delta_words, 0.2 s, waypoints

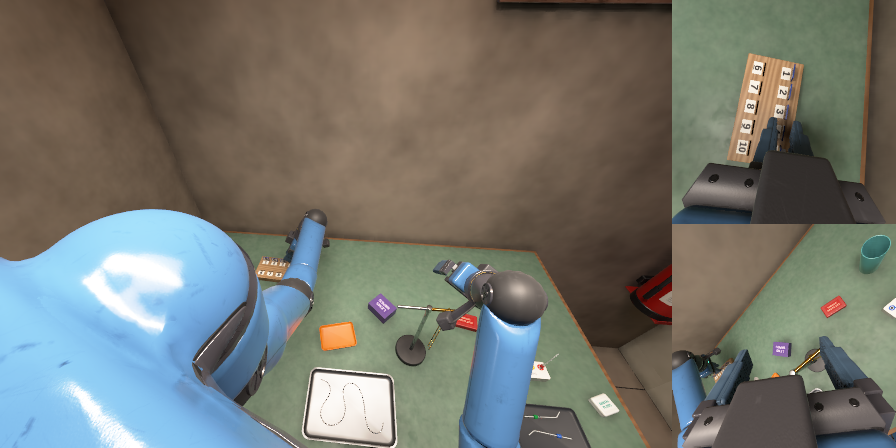R 273 511 352, 10 77 63, 76 36 -55, 94. L -176 785 664, -49 87 7, 15 0 99, 20. Base. Camera 855, 0 68 73, 100 0 0

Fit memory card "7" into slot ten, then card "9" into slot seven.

R down 3 away 1 L down 4 away 1 B500500500
